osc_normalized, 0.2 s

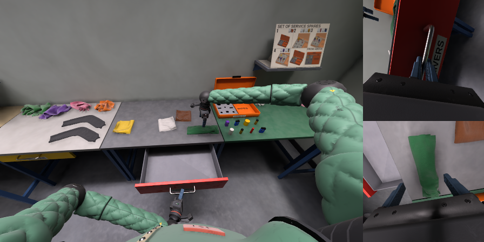R 795 -226 932, 0 0 -100, 100 -2 0, 100. L 382 -36 698, 89 -36 -29, -31 0 -95, 12. Base. Head -5 44. Camera 145 -10 1580, 71 -6 -70, -9 -100 0

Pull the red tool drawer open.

[0.000, 0.000, 0.000, 0.000, 0.000, 0.000, -0.81, -0.030, 0.003, 0.000, 0.000, 0.000, 0.000, 1.00, 0.000, 0.000, 0.000, 0.000, 0.000]
